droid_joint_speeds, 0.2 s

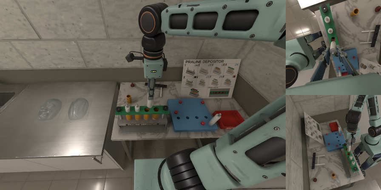R joints 78 33 120 117 -29 83 -39, 330 86 298, 0 -1 -100, 100 0 0, 25. Torso joints 411. Base. Camera 0 133 647, 68 -2 -74, -3 -100 0

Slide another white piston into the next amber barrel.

[-0.19, -0.13, -0.23, 0.13, 0.02, -0.30, 0.06, 0.87, 0.004, 0.000, 0.000, 0.00]
